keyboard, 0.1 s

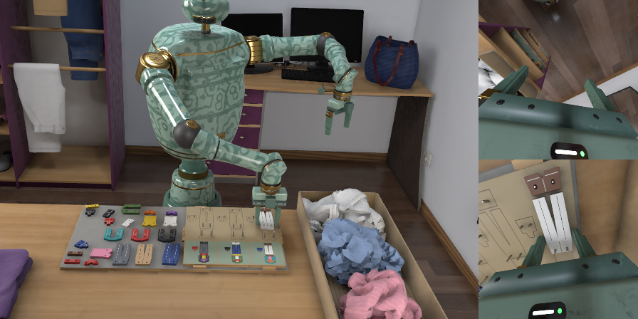R 151 1008 1618, -1 100 0, 100 1 5, 54. L 422 804 1984, 0 100 0, 71 0 71, 110. Base. Camera 1042, 2 43 90, 100 -6 0

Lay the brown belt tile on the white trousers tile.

R> a1 r7 z8
